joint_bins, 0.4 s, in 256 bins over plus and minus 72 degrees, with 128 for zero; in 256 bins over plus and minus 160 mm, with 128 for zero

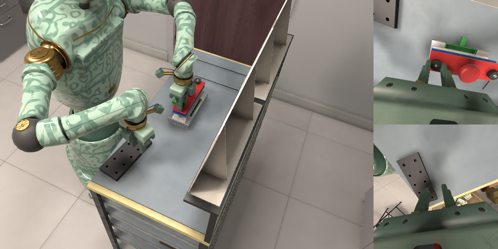R joints 106 60 -83 107 -128 124 -70, 485 -309 128, 0 0 -100, 97 -26 0, 30. L joints 118 -5 -104 66 143 -100 96, 528 -66 121, 0 0 -100, 3 100 0, 25. Torso joints 250. Base. Camera 845 -808 984, -23 59 -77, 91 41 4

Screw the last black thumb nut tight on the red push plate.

128 128 128 128 128 128 128 70 116 130 147 129 117 111 54 45 128 128 128 128
